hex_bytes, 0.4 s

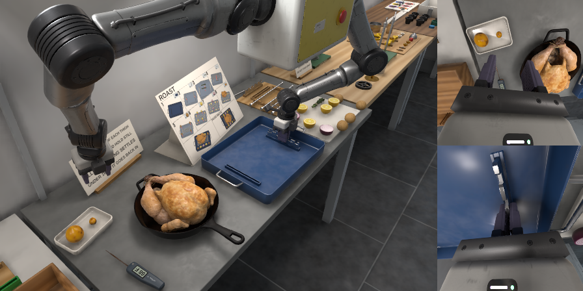R 264 840 1190, 0 100 0, 66 0 75, 5. L -344 646 747, -18 95 25, 82 1 58, 50. Base. Camera 875, 0 60 80, 100 0 0

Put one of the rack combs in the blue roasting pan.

8008008008008008009E4800800800800800800783800800800
